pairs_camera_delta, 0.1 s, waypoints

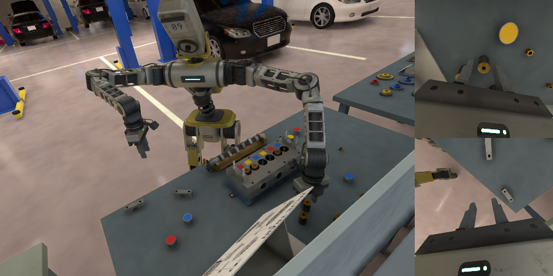R -254 57 917, 14 81 57, -5 58 -81, 35. L 367 233 825, 13 81 58, 94 -28 18, 45. Base. Camera 758, -14 -81 -57

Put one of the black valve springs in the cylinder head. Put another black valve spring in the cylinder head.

R: position x=+0 y=+0 z=+0 rotation rx=+0.1 ry=+0.0 rz=+0.1 grip=+1 | L: position x=+0 y=+1 z=+1 rotation rx=+0.0 ry=+0.0 rz=+0.0 | base forward=+0 left=+0 turn_left=+0.0
